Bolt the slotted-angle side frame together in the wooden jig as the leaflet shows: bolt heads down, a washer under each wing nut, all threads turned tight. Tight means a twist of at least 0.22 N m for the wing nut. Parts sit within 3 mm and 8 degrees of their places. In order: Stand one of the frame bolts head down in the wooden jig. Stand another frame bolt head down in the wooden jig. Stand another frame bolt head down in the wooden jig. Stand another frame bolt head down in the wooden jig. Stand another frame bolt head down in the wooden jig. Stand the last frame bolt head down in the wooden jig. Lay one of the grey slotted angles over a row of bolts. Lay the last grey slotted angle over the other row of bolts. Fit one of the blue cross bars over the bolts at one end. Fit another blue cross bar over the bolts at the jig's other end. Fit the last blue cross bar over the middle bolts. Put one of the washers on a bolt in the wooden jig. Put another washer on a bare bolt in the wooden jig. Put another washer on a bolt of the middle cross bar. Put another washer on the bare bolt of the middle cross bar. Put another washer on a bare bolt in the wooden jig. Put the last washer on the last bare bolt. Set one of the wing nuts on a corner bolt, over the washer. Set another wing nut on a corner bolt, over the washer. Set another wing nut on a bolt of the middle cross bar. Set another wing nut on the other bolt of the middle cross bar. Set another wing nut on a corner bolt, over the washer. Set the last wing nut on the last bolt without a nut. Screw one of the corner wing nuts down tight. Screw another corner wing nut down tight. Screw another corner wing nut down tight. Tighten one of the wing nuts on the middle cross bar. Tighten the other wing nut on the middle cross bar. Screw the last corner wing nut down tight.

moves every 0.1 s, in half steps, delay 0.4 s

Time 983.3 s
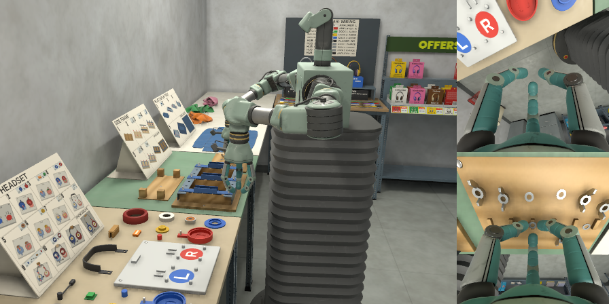C516 R501666791500600500563500578018t500483647i515509647m485509647e556576822 L503626584500600500507500600021t500519646i516491647m484491647e556561538

Rt500505500i495497500m505497500
Rt500505500
Rt500505500i495497500m505497500
Rt500505500i495497500m505497500
R501498499t500505500i495497500m505497500
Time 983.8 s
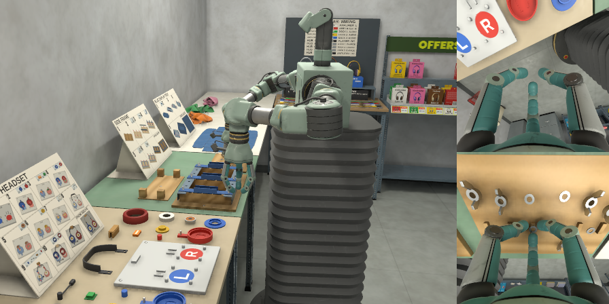C516 R501668791500600500563500578017t500484647i514508647m486508647e556578822 L503626584500600500507500600021t500519646i516491647m484491647e556561538

Rt500505500i495497499m505497499
Rt500503499i496498498m504497498
R503500500t500505497i492496495m508495495
hold
R501500501
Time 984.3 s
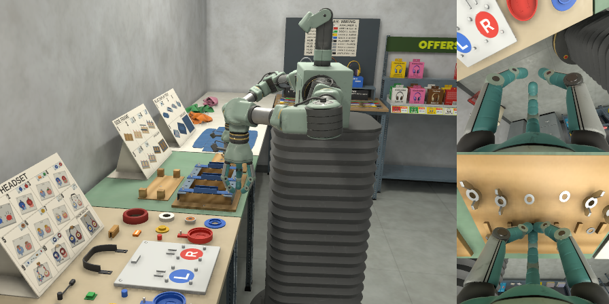C516 R501668791500600500563500578001t500491647i507504647m493504648e556578822 L503626584500600500507500600021t500519646i516491647m484491647e556561538

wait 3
R501496499
R501478499
R501456496
R496440480
R491438456
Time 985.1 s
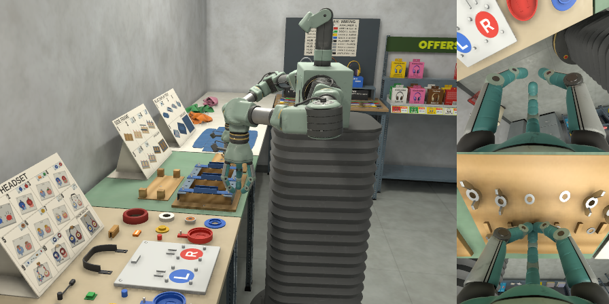C516 R501668790500600500563500578000t500492647i507504647m493504648e556578822 L503627584500600500507500600021t500519646i516491647m484491647e556561538

R480446424e451490485
R475456398
R479460375
R494462364
R521460362
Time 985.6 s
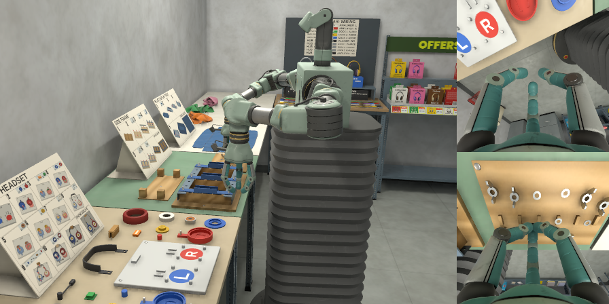C516 R500659786500600500563500578000t500492647i507504647m493504648e556575822 L503626584500600500507500600021t500519646i516491647m484491647e556561538

R545464368
R557480379
R556500391
R546512415
R534514439
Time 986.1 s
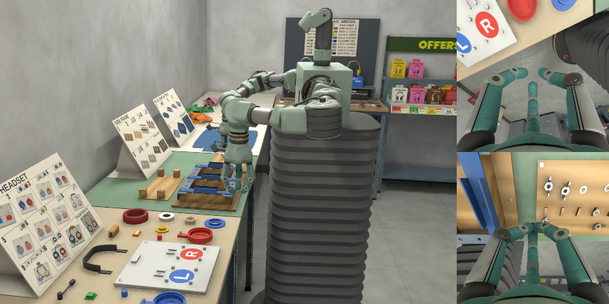C516 R498650757500600500563500578000t500492647i507504647m493504648e539576815 L503627584500600500507500600021t500519646i516491647m484491647e556561538

R520508467
hold
hold
hold
hold
